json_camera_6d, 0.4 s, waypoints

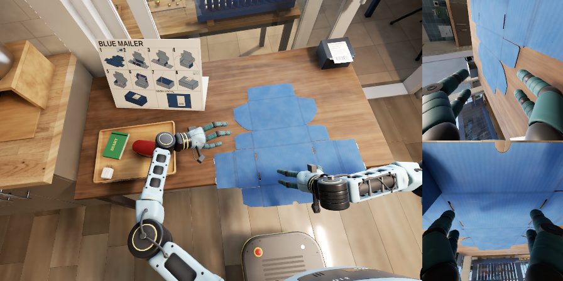R 308 119 774, 2 -6 100, -99 11 3, 112, tips 18 -66 131, 19 66 131, -19 66 131, -19 -66 131. L 39 -23 846, 89 -16 43, -32 44 84, 74, tips 19 45 131, 19 -45 131, -19 -45 131, -19 45 131. Base. Camera 859, -10 -40 -91
{"right": {"position": [0.308, 0.119, 0.774], "rotation": [0.113, 0.992, 0.056, -0.993, 0.111, 0.027], "gripper": 0.112, "thumb": [0.018, -0.066, 0.131], "index": [0.019, 0.066, 0.131], "middle": [-0.019, 0.066, 0.131], "ring": [-0.019, -0.066, 0.131]}, "left": {"position": [0.039, -0.023, 0.846], "rotation": [0.325, 0.884, -0.337, -0.323, 0.439, 0.839], "gripper": 0.074, "thumb": [0.019, 0.045, 0.131], "index": [0.019, -0.045, 0.131], "middle": [-0.019, -0.045, 0.131], "ring": [-0.019, 0.045, 0.131]}, "base": [0.000, 0.000, 0.000]}

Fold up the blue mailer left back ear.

{"right": {"position": [0.310, 0.147, 0.824], "rotation": [0.124, 0.990, 0.069, -0.991, 0.121, 0.054], "gripper": 0.112, "thumb": [0.018, -0.065, 0.131], "index": [0.019, 0.066, 0.131], "middle": [-0.019, 0.066, 0.132], "ring": [-0.019, -0.066, 0.131]}, "left": {"position": [0.060, -0.032, 0.875], "rotation": [0.319, 0.859, -0.401, -0.103, 0.452, 0.886], "gripper": 0.075, "thumb": [0.019, 0.045, 0.131], "index": [0.019, -0.046, 0.131], "middle": [-0.019, -0.045, 0.131], "ring": [-0.019, 0.045, 0.131]}, "base": [0.000, 0.000, 0.000]}
